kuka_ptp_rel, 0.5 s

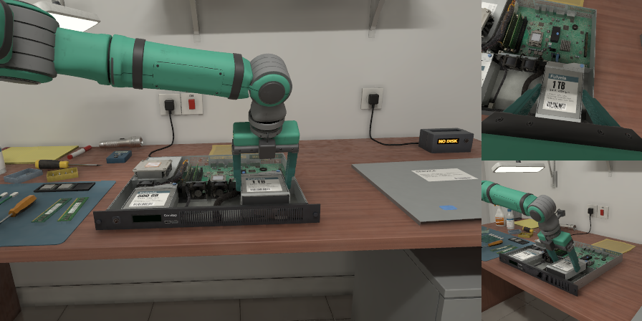R joints 38 78 99 86 130 78 -86, 269 -712 828, 33 -33 -89, -71 -71 0, 101. Camera -231 -126 1126, 67 -68 -30, -72 -69 -3

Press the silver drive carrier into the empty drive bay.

PTP_REL {A1 0.34, A2 -1.49, A3 0.96, A4 -1.49, A5 1.35, A6 -1.47, A7 -0.05}
GRIP(91.2)
